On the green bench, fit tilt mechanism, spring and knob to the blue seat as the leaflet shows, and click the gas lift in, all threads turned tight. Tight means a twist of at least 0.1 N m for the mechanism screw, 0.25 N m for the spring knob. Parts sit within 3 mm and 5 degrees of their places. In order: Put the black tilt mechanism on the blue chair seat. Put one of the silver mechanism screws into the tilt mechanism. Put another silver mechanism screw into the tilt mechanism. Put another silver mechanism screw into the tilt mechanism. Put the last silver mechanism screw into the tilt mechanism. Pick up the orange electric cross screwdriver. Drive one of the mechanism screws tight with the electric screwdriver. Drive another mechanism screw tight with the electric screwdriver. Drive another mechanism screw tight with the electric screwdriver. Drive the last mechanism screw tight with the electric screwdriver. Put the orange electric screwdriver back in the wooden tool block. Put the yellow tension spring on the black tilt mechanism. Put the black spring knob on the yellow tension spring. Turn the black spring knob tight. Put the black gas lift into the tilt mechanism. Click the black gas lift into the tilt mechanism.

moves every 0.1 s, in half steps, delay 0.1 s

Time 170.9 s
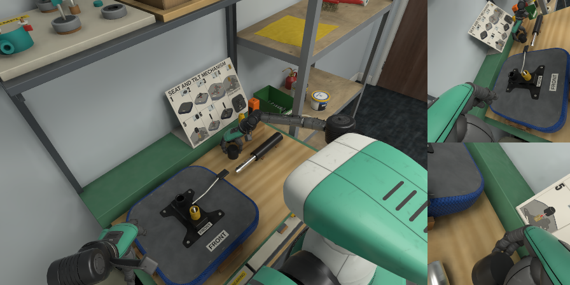C544 R507732478500600500402500519044t515513624i524573625m505571625r490541557l478542552e604674435 L449656320500600500498500400096t515512623i521394624m504394625r487393622l472396602e472658233

R470430432500480498500
R464444417498474500500
R461460409498472500500
R459466406498470500500e478484501
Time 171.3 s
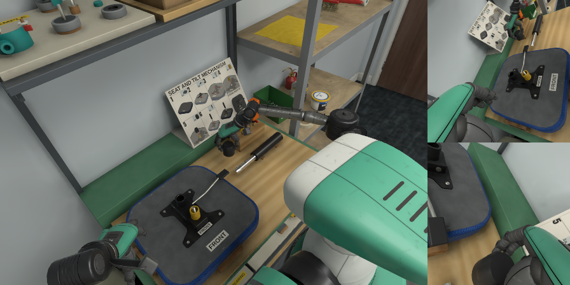C544 R501717464500600500400500505044t515513624i524573625m505571625r490542556l478542551e604670435 L449656320500600500498500400096t515512623i521394624m504394625r487393622l472396602e472658233

R459470404500470500500e474482501
R459468404500470500500e468486500
R457470404498472500500e464488498
R459470404498472500500
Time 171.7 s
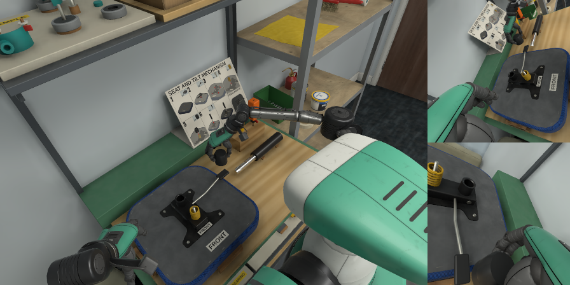C544 R493709444500600501401500483044t515513624i524573625m505571625r490542556l478542551e599667435 L449656320500600500498500400096t515512623i521394624m504394625r487393622l472396602e472658233

R457468404498470502500
R459470406500470500500
R459470406500472500500
R459468404500472500500e441482487
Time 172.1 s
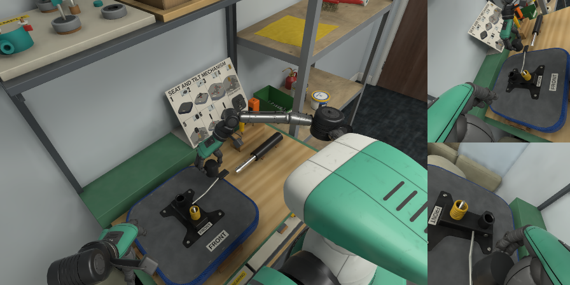C544 R484703424500600500407500462044t515513624i524573625m505571625r490542556l478542551e589666434 L449656320500600500498500400096t515512623i521394624m504394625r487393622l472396602e472658233

R459468404498470500500e438480482
R459470404498470500500e434480478
R457468406498472502500
R460476411500474502500
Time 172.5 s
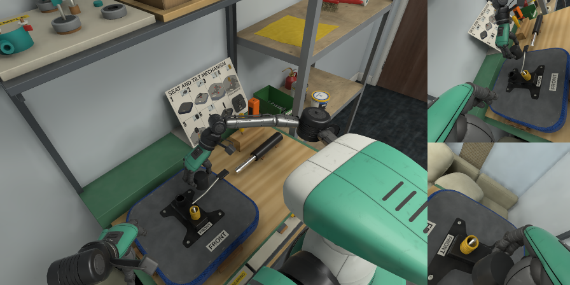C544 R476696404501600500418501443044t515513624i524573625m505571625r490542556l478542551e576662431 L449656320500600500498500400096t515512623i521394624m504394625r487393622l472396602e472658233

R470508430500478500500
R483544456500486500500
R492556481
R499544494
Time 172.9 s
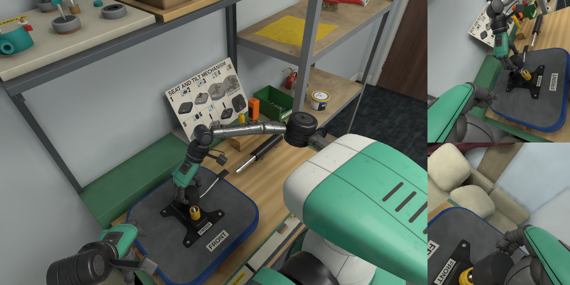C544 R469697389501600500427501431044t515513624i524573625m505571625r490542556l478542551e565664425 L449656319500600500498500400096t515512623i521394624m504394625r487393622l472396602e472658233

R502524500
hold
Ri497484496m501485495r500501500
hold
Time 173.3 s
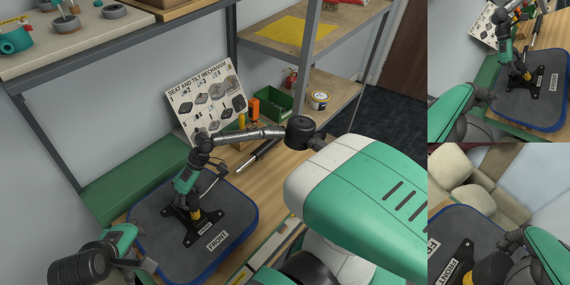C544 R469703388500600500428500431044t515513624i524573625m505571625r490542556l478542551e565667426 L449656320500600500498500400096t515512623i521394624m504394625r487393622l472396602e472658233

R500504500
R500514502
R500524502500498500500e500500500
R500528502
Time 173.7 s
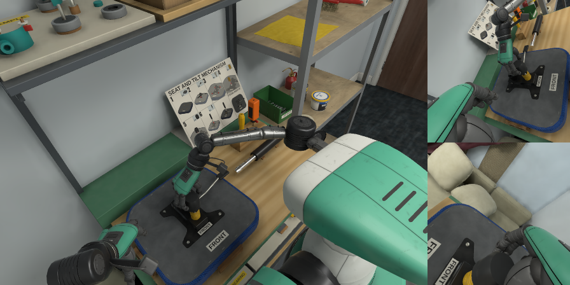C544 R469704388500600500428500431044t515513624i523573625m507571625r490543556l478542551e565667425 L449656320500600500498500400096t515512623i521394624m504394625r487393622l472396602e472658233

R500526502
R500522500
R500518500
R502516498
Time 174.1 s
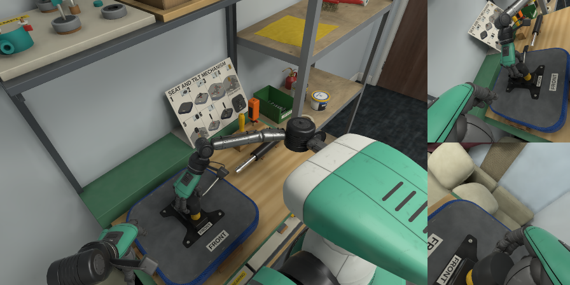C544 R469709388500600500428500430044t515513624i523573625m507571625r490543556l478542551e566669425 L449656319500600500498500400096t515512623i521394624m504394625r487393622l472396602e472658233

R502514500
R500508500
hold
hold
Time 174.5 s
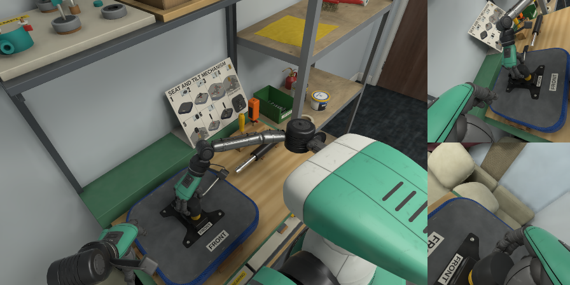C544 R469711388500600500428500431044t515513624i523573625m507571625r490543556l478542551e566670425 L449656320500600500498500400096t515512623i521394624m504394625r487393622l472396602e472658233

hold
R500504500
R500508500
R500512500
R500512500
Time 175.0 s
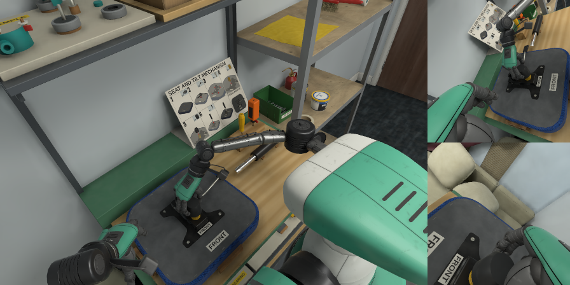C544 R469712388500600500428500430044t515513624i523573625m507571625r490543556l478542551e566670425 L449656319500600500498500400096t515512623i521394624m504394625r487393622l472396602e472658233

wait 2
R500504500t502524496i499489498m499489497
Rt500508499i500496499m500496499
Rt500499500i500501500m500501500
Rt500499500
Rt500499500i499502500m500502500
Rt500498500i500502500m500502500
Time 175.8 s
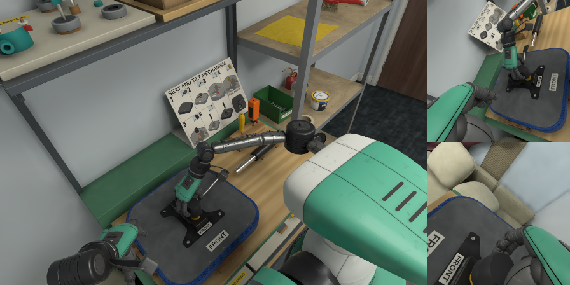C544 R469713388500600500428500430049t515510624i524575625m507573625r490543556l478542551e566671425 L449656319500600500498500400096t515512623i521394624m504394625r487393622l472396602e472658233

Rt500496500i500507500m500508500r500499501l500499501
Rt500493500i500511500m500513500r500500503
Rt500497500r500499504l501498505
Rt500501500l501499504
R500498500t500502500r500498506l501498504
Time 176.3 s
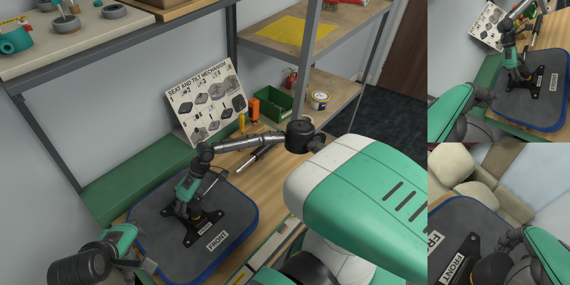C544 R469713388500600500428500431065t515505624i524585625m507584625r490542559l478540552e566671425 L449656320500600500498500400096t515512623i521394624m504394625r487393622l472396602e472658233

R500488500t500502500l500499505
R498478500r500499504
R495480495r500500502
R491486489r500500502
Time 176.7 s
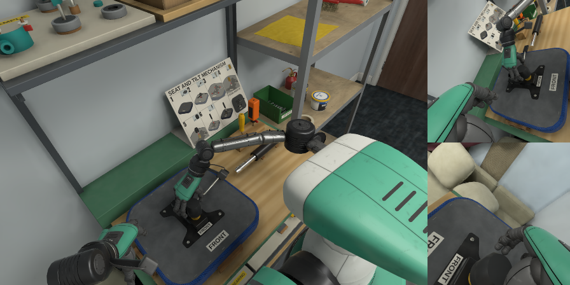C544 R469711388500600500428500430064t515507624i523586625m507586625r490541564l478538559e566670425 L449656320500600500498500400096t515512623i521394624m504394625r487393622l472396602e472658233

R500494470
R506498450500498500500
R495500441500496500500t501506500e479488487
R474500445500496500500t501509500e463490475
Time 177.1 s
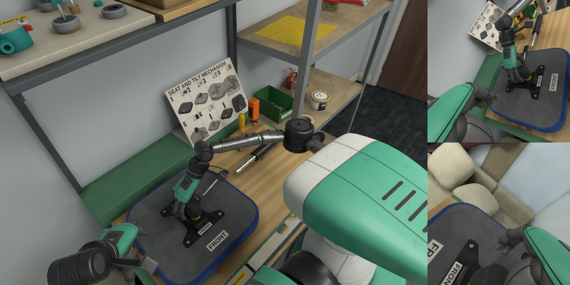C544 R469709383500600500428500430071t514500624i523586625m507586625r490540566l478539559e564669425 L449656320500600500498500400096t515512623i521394624m504394625r487393622l472396602e472658233

R452502464500496500500t498511500e454492466
R441502489500494500500t494511500e450494462
R445504522t491508500
R461506544500494502500t490504500
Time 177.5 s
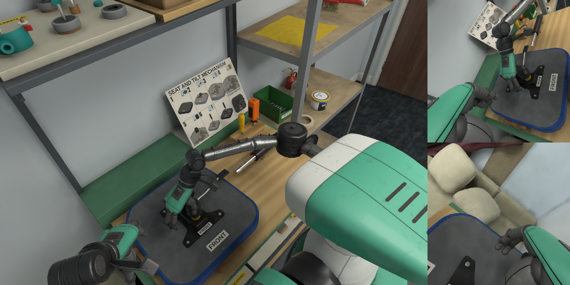C544 R461708375501600500430501428062t522509624i523586625m507586625r490540566l478539559e556668418 L449656319500600500498500400096t515512623i521394624m504394625r487393622l472396602e472658233

R485506555t492500500
R512502554500496502500t498496500
R535502542500496500500t502494500
R550502522500496500500
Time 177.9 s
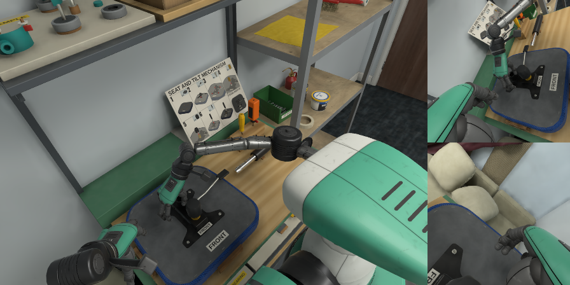C544 R457709385500600500432500426058t511513624i523586625m507586625r490541566l478539559e554669417 L449656320500600500498500400096t515512623i521394624m504394625r487393622l472396602e472658233

R555502496500496500500t505494500
R553502474500496500500t507496501e539494529
R536502452500496498500t509499501e517490512
R513502439500496498500t509503501e496492498
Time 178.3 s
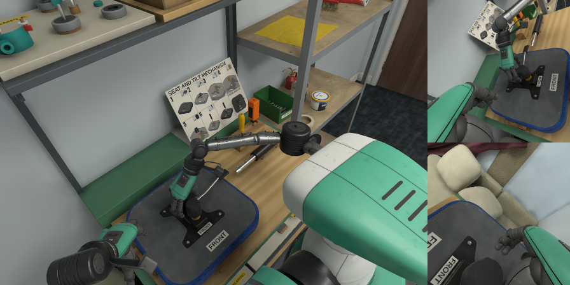C544 R467709387500600500435500424068t510503623i523586625m507586625r490541566l478539559e563670423 L449656320500600500498500400096t515512623i521394624m504394625r487393622l472396602e472658233

R485502440500496500500e474494483
R462502451498496500500t502509501e459494471
R446502477498496500500t498510501
R443502503500496500500t494510500
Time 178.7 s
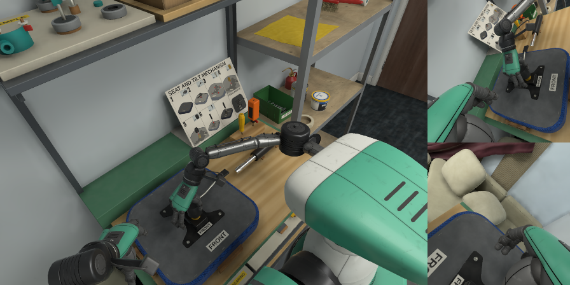C544 R466709376500600500437500422070t524502624i523586625m507586625r490541566l478539559e559669421 L449656319500600500498500400096t515512623i521394624m504394625r487393622l472396602e472658233

R454504531500496502500t492505500
R470504549500496502500t490500500
R497504556500496500500t491496500
R522504553502494500500t492492500
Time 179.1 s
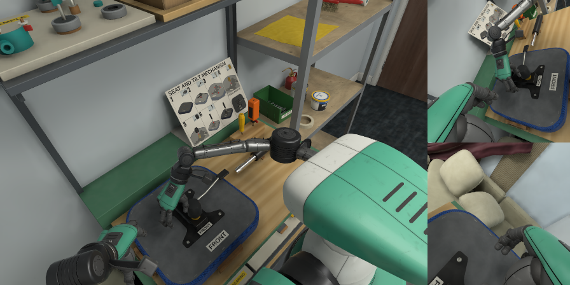C544 R457709379500600500439500421055t519517624i523586625m507586625r490541566l478539559e551669414 L449656319500600500498500400096t515512623i521394624m504394625r487393622l472396602e472658233

R544502535t496490500
R557502513500496500500t499489500
R556502487498496500500t503491500e546496536
R547502463500496500500t506495500e531494524
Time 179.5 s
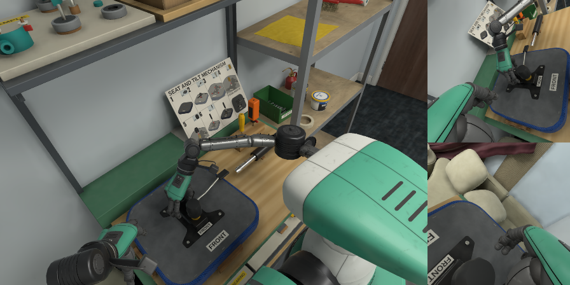C544 R464709387500600500442500419063t507508624i523586625m507586625r490540566l478539559e558671420 L449656320500600500498500400096t515512623i521394624m504394625r487393622l472396602e472658233

R525502447500496498500t508499500
R499502439t508503501
R470502446498496500500t505507500
R450502464500496500500t500509500
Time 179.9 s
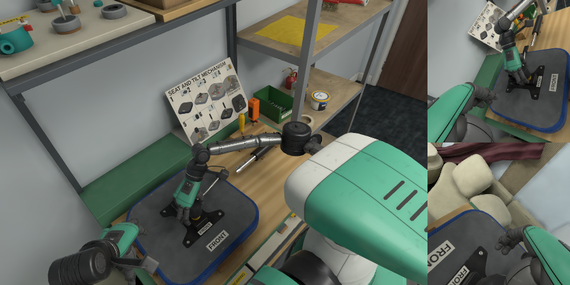C544 R470709379500600500444500417073t517499624i523586625m507586625r490540566l478539559e561670422 L449656320500600500498500400096t515512623i521394624m504394625r487393622l472396602e472658233

R440502493500496500500t496510500
R441502519500496502500t492508501
R458504545500494502500t490502500
R483506558t489498500
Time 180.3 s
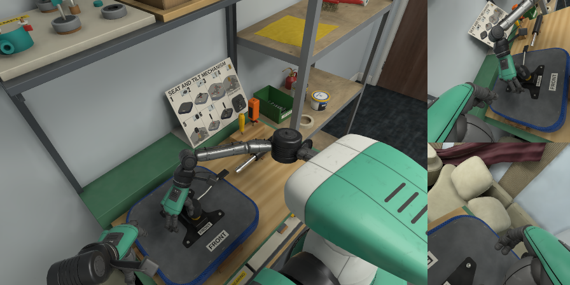C544 R460709375501600500446500416059t523512624i523586625m507586625r490541566l478539559e551670414 L449656319500600500498500400096t515512623i521394624m504394625r487393622l472396602e472658233

R511504558500496502500t490494500e512492514
R535502548500496502500t493490500
R551502526502496500500t498490500
R558504501500496500500t502491500
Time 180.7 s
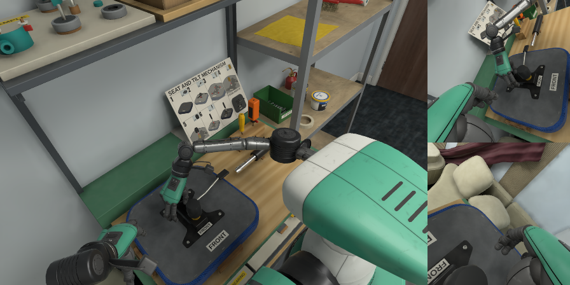C544 R460709385500600500449500414058t509513624i523586625m507586625r490540566l478539559e553670416 L449656320500600500498500400096t515512623i521394624m504394625r487393622l472396602e472658233

R549502474500496500500t505493500
R535502456500496498500t508498501
R509502443500496498500t509502501
R485502440500496500500t507506501
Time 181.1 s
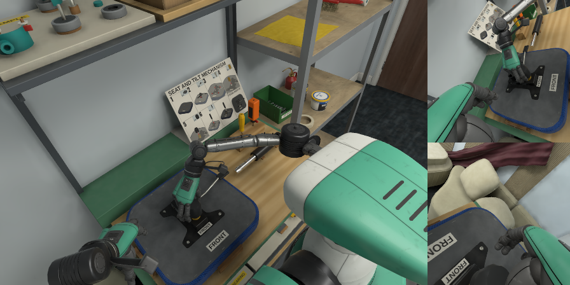C544 R471710383500600500451500413072t510500624i523586625m507586625r490540566l478539559e561671422 L449656320500600500498500400096t515512623i521394624m504394625r487393622l472396602e472658233

R461502453500496500500t502509501
R444502477500496500500t497511501e448486460
R439502507500496502500t492510500e451484458
R446504534500494502500t487506500e460490461
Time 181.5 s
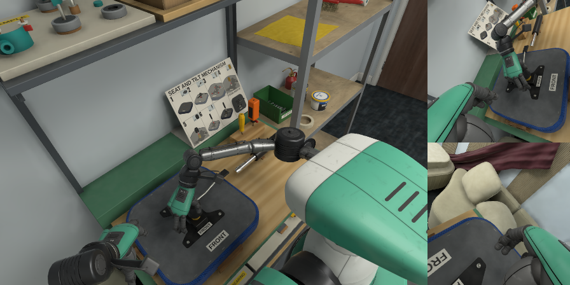C544 R466710373501600500453501411066t527505624i523586625m507586625r490540566l478539559e554671416 L449656319500600500498500400096t515512623i521394624m504394625r487393622l472396602e472658233

R470504553t488499499e478490479
R497504558500496500500t491495500
R524502555500496502500t494492500
R544502539500496502500t498491500
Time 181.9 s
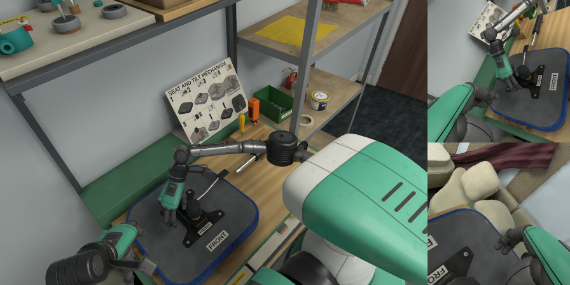C544 R459710381501600500456500410056t512516624i523586625m507586625r490541566l478539559e549669412 L448657319500600500498500400096t515512623i521394624m504394625r487393622l472396602e472658233

R555502513500496500500t502491500
R554502490500496498500t505493500
R534502486t507496501
R513502491t508500501
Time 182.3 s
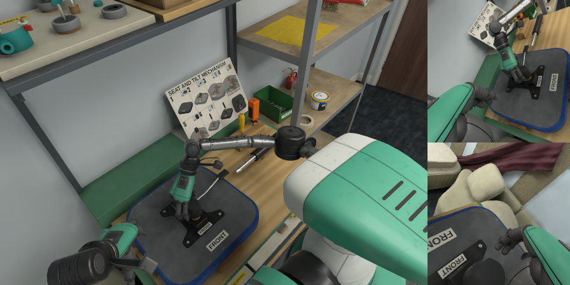C544 R469710386500600500459500409068t508504623i523586625m507586625r490540566l478539559e558672420 L449656320500600500498500400096t515512623i521394624m504394625r487393622l472396602e472658233

Rt507503501
Rt506505500
Rt505506500
Rt503507500
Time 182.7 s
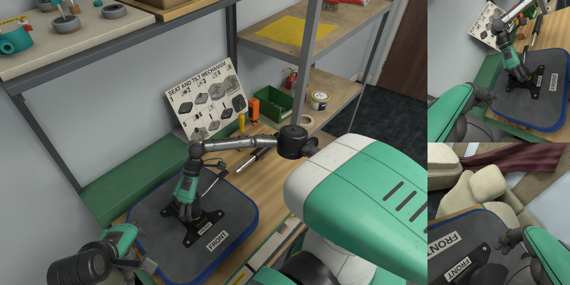C544 R470710385501600500459500409070t515502624i523586625m507586625r490541566l478539559e559672420 L449656320500600500498500400096t515512623i521394624m504394625r487393622l472396602e472658233

R497504510t502507501
R491508523t501507501
R489518521t500506500
R495526509t498502500
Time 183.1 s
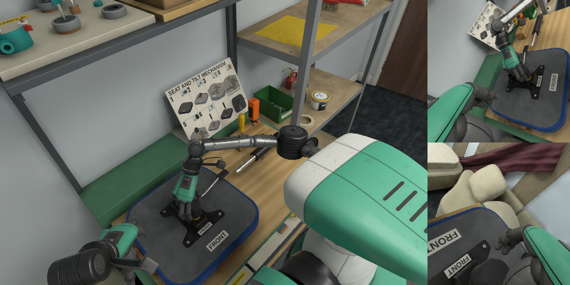C544 R469711387500600500459500409064t518508625i523586625m507586625r490541566l478539559e558672420 L449656319500600500498500400096t515512623i521394624m504394625r487393622l472396602e472658233

R500522504t497499500
R502510502t498497500
hold
Rt499501500i500498500m500498500
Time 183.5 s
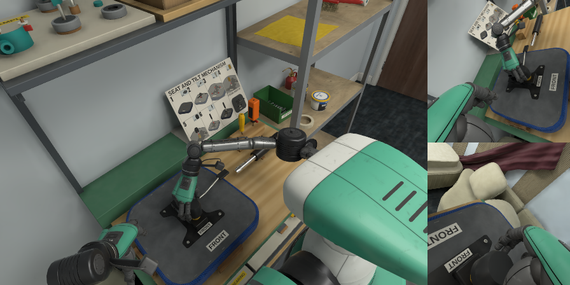C544 R469714388501600500459500409063t516509625i523586625m507586625r490540566l478539559e558674419 L449656320500600500498500400096t515512623i521394624m504394625r487393622l472396602e472658233

Rt499505500i500495500m500495500
hold
Rt500504500i500495500m500495500
Rt500504500i500495500m500495500
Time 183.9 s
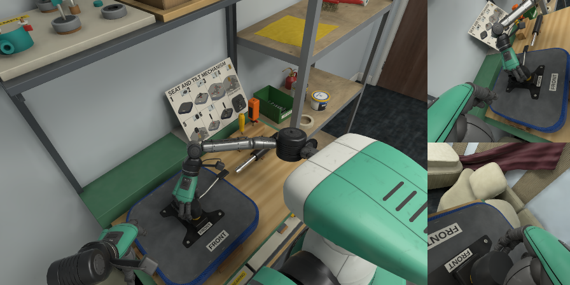C544 R469714388501600500459500409056t515511625i523582625m507583625r490540566l478539559e558674419 L449656319500600500498500400096t515512623i521394624m504394625r487393622l472396602e472658233

Ri500495500m500495500
Rt500499500i500495500m500495500
Ri500495500m500495500
Ri500495500m500495500
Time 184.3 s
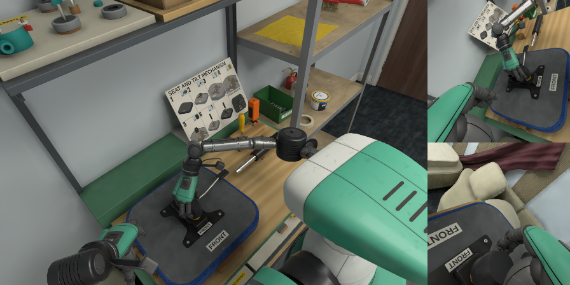C544 R469714389500600500459500409049t515513625i523577625m507577625r490540566l478539559e558674420 L449656320500600500498500400096t515512623i521394624m504394625r487393622l472396602e472658233

Ri500501500m500495500
Rt501514499i500495499m499495499r500500499l501501499
Rt502530494i499487497m499489496r500500497l501501498
Rt504544487i498479495m499482493l501501497
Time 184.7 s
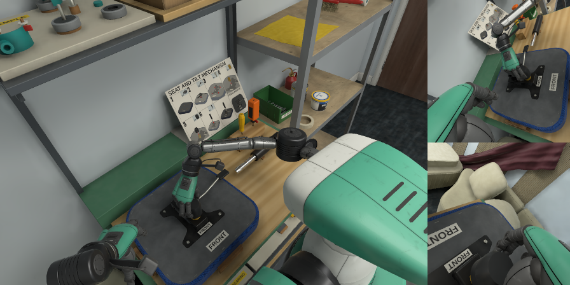C544 R469714388500600500459500409046t515513625i524574625m506573625r490541566l479539559e558674419 L449656319500600500498500400096t515512623i521394624m504394625r487393622l472396602e472658233

Rm499481493r500500497
Rt504543486i498477494m499478492r500500497l500500498
Rr500500497l500500498
Rr500500497l500500498
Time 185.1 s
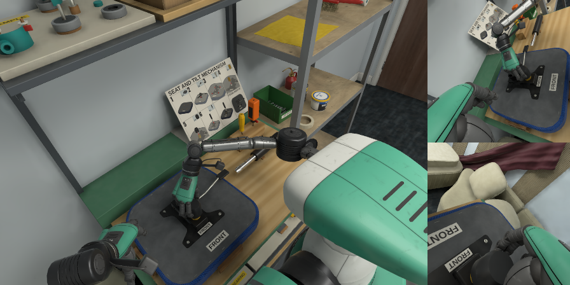C544 R469714388500600500459500409043t515515625i524574625m506573625r490541562l479540556e558674420 L449656320500600500498500400096t515512623i521394624m504394625r487393622l472396602e472658233

hold
R500502500500512502500r500500497l501501498
R500502500500528502500e522492519
R500502500500536500500r500501497l500501498
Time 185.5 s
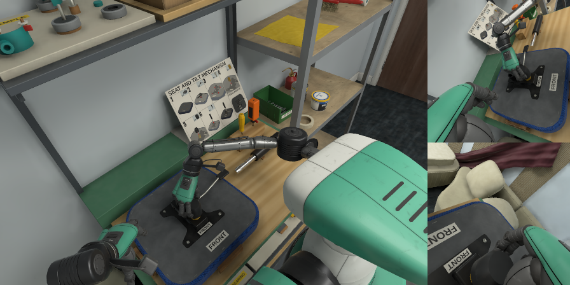C544 R469714389500600500454500411043t515515625i524573625m506573625r490540559l479540554e559674420 L449656319500600500498500400096t515512623i521394624m504394625r487393622l472396602e472658233

R500504500500538500500
R500504500500538500500
R500504500500538500500r499501499l500501499
R500504500500538500500
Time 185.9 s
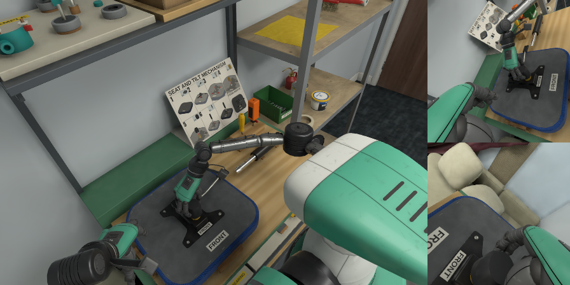C544 R469714389500600500431500427043t514515625i524573625m506573625r490541557l478541552e564673424 L449656320500600500498500400096t515512623i521394624m504394625r487393622l472396602e472658233

R500504500500538500500e520480515
R500504500500538500500
R500504500500540500500
R500504500502540500500
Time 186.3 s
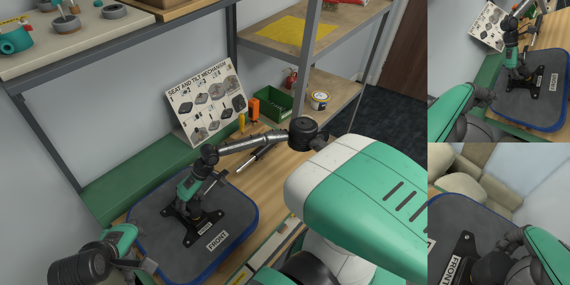C544 R469714389500600500414500449043t513515624i525573625m506573625r490542556l478542551e568670427 L449656319500600500498500400096t515512623i521394624m504394625r487393622l472396602e472658233

R500504502502538500500
R500502502500538500500t509543485r500501499
R500502502500540500500
R498502502502540500500e498478500
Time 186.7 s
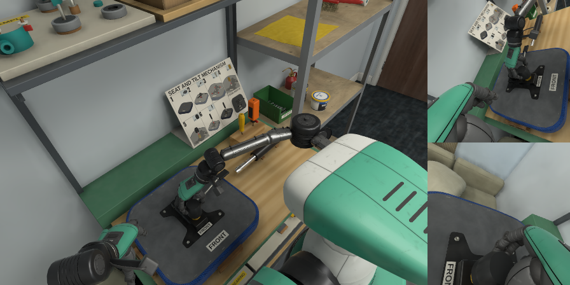C544 R469714389500600500403500474042t511515624i525572625m505573625r490542556l478542551e570667428 L449656319500600500498500400096t515512623i521394624m504394625r487393622l472396602e472658233

R498502502502540500500
R500502502500540500500t511543485i495478493
R500502500500540500500
R498502500502540500500
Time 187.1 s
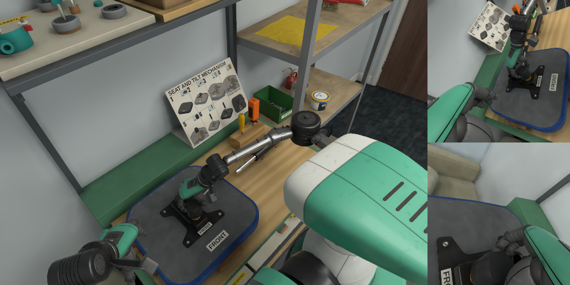C544 R469714389500600500400500503042t513515624i525573625m505572625r490543556l478542551e570664428 L449656319500600500498500400096t515512623i521394624m504394625r487393622l472396602e472658233

R498502500502538500500
R500502500500538500500e481486490
R500502500500540500500
R498502500500532500500
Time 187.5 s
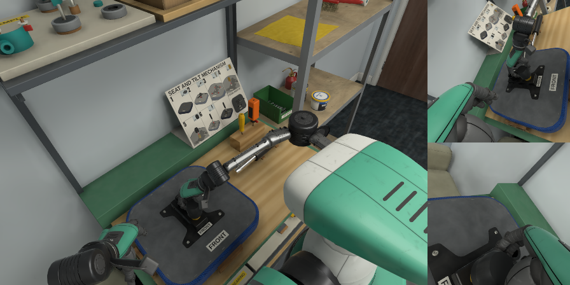C544 R469714389500600500404500529042t512515624i524572625m505572625r490543556l478542551e567663427 L449656319500600500498500400096t515512623i521394624m504394625r487393622l472396602e472658233

R498500500502522500500
R500500502502516498500t513544485m501480492
R500500502500514498500
R500500502500514500500
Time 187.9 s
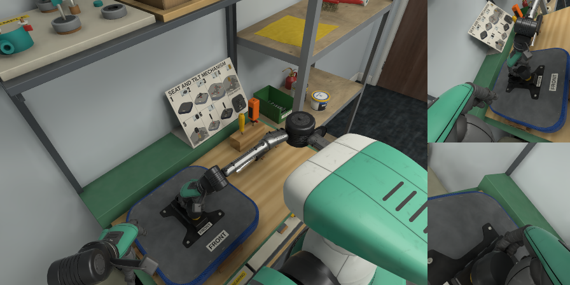C544 R469714389500600500410500543042t510515624i524572625m506572625r490543556l478542551e565662425 L449656319500600500498500400096t515512623i521394624m504394625r487393622l472396602e472658233

R498500500500516500500
R498500500500516500500
R498500500500516500500t515544485i497479494
R500502500500498500500
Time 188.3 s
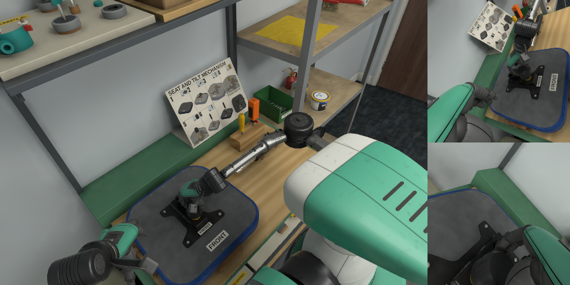C544 R469714389500600500414500551042t510515624i524571625m507572625r490543556l478542551e563662424 L449656320500600500498500400096t515512623i521394624m504394625r487393622l472396602e472658233

hold
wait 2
Rt514545484i497478493
hold
R498502498500508500500
